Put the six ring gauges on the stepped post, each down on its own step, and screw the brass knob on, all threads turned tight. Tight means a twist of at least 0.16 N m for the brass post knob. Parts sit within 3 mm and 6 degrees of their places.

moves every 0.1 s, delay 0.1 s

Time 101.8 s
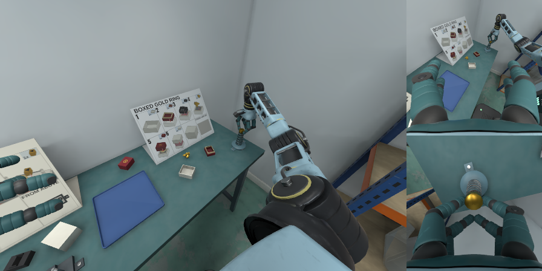C538 R558611402500600500455500589026t518478631i519520631m481507627r481493627e570576329 L436543277543539581590483461112t519566631i519434631m481434631r481566631e394590205

R498498502501470500500t500496500i500504500m500504500r500496500
R495499504501453500500t500494500i500506500m500511502r500488502
R492499504500439500500t500494500i500506500m500514503r500486503
R490499504500431500500t500498500i500503500m500513504r500487504
R489499502500428500500t500501500m500510503r500491503
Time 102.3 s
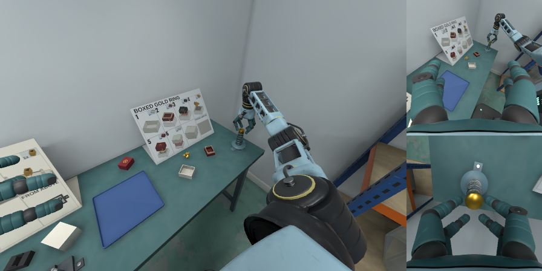C538 R556611404500600500405500532039t518472631i519527631m481521630r481479630e568573330 L436543277543539581590483461112t519566631i519434631m481434631r481566631e394590205

R489499500500428500500r500494502
R489498497500428500500
R489498495500428500500m500502500e500499500
R490499493500428500500e504500497
R491499491500428500500r500499500e506500497
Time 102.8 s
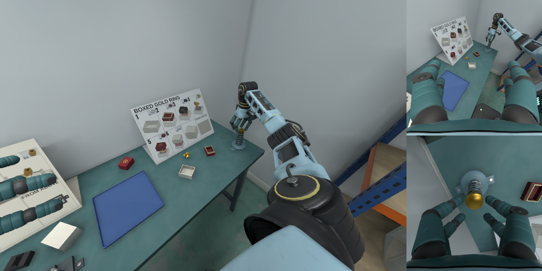C538 R551611403500600500419500441037t518474631i519527631m481526631r481474631e569571330 L436543277543539581590483461112t519566631i519434631m481434631r481566631e394590205

R493499489500428500500e510499495
R495499487500427500500
R498499486500427500500
R500499486500428500500
R503499487499428501500
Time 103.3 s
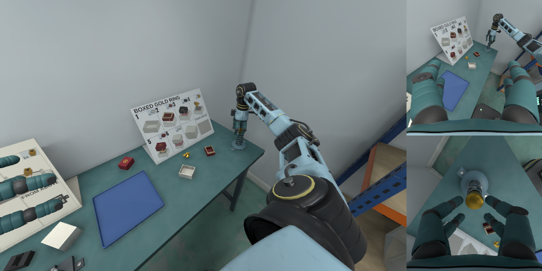C538 R550611399501600501513500401037t518474631i519527631m481526631r481474631e575570328 L436542277543539581590483460112t519566631i519434631m481434631r481566631e394590205

R505499488499428500500
R508499489499428500500
R509499491500428500500
R510499493500428501500
R511499495500428500500
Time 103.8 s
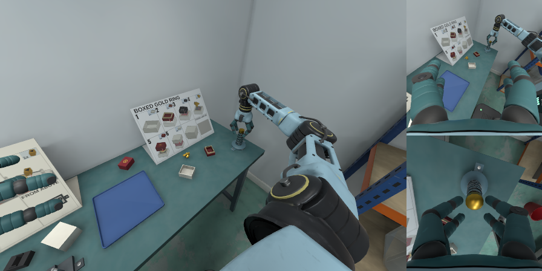C538 R553611395500600500596500473037t518474631i519527631m481526631r481474631e581564325 L436542277543539581590483460112t519566631i519434631m481434631r481566631e394590205

R512498497500427500500
R512498500500427500500
R511498502500428500500
R509499505500428500500
R508499506500432500500t500506500i500494500m500494500r500506500
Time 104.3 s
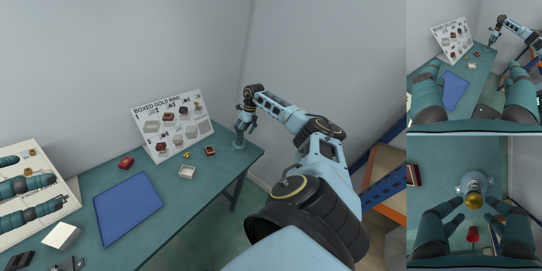C538 R557611396500600500570500571037t518474631i519526631m481526631r481474631e582562324 L436542277543539581590483461112t519566631i519434631m481434631r481566631e394590205

R505500504500452500500t500512500i500488500m500488500r500512500
R502499501500477500500t500509500i500491500m500491500r500509500
R500499498500498499500t500502499i500495499m500496499r500505499
R499499497500512499500t500505497i500490496m500494497r500507497
R498500495500526500500t500509496i500483493m500489495r500511495
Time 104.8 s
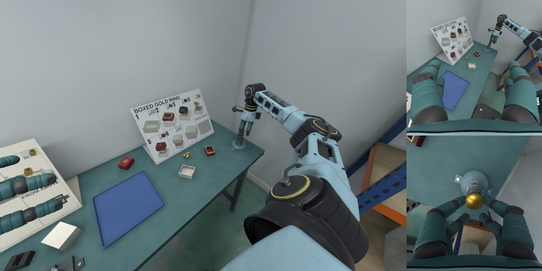C538 R558611397500600500550500587026t518479631i519521632m481516630r481484630e581563325 L436542277543539581590483461112t519566631i519434631m481434631r481566631e394590205

R496499493500540500500i500484494
R494498492500553500500t500512497i500483494m500491497r500509497
R491498492500563500500r500505498
R490499494501568500500
R489499496501570500500e496508502
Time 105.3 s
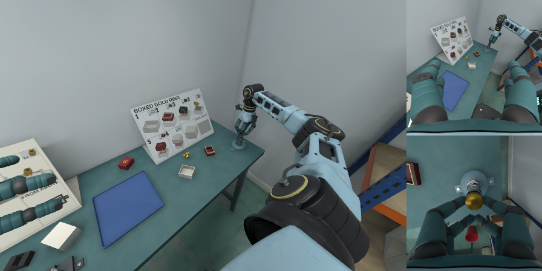C538 R555611395500600500596500528024t518481631i519520631m481507627r481493627e582562324 L436542277543539581590483461112t519566631i519434631m481434631r481566631e394590205

R489499498500571500500
R489499500500571501500
R490499503500571500500
R491499505501571500500
R492498506500571500500
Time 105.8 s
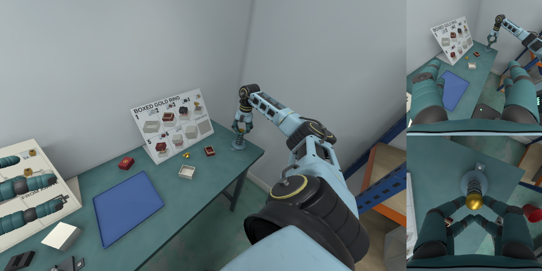C538 R551612397500600500565500424024t518481631i519520631m481507627r481493627e579567326 L436543277543539581590483461112t519566631i519434631m481434631r481566631e394590205

R494498508501571500500
R496499509500571500500
R498499509500571500500
R500499509500570500500
R503498509501570500500
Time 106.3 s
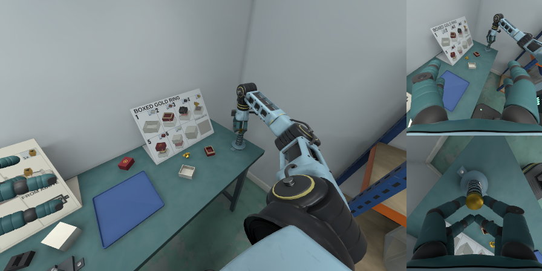C538 R550612401500600499478499403024t518481631i519520631m481507627r481493627e572570329 L436543277543539581590483461112t519566631i519434631m481434631r481566631e394590205

R505498508501570499500
R507499507500571499500e486505505
R509498505500571500500e488506504
R510499503500571500500e492505502
R511498501501571500500
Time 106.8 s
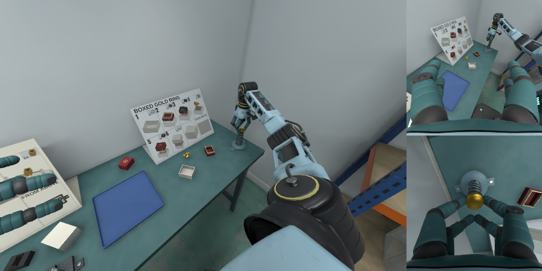C538 R553611404500600500405499470024t518481631i519520631m481507627r481493627e568572330 L436543277543539581590483461112t519566631i519434631m481434631r481566631e394590205

R511499499500571500500
R511498497500571500500
R510498494500571500500
R509498492500570499500
R507498491500567500500e504509495
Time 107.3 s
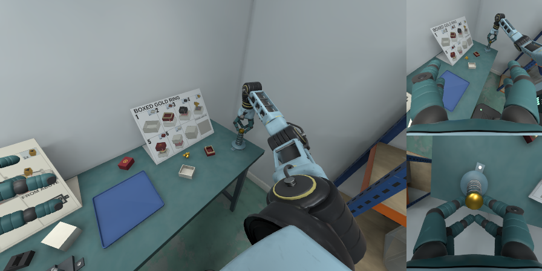C538 R558611403500600500433500574024t518480631i519520631m481507627r481493627e569574329 L436543277543539581590483460112t519566631i519434631m481434631r481566631e394590205

R505498493500548500500
hold
hold
hold
hold
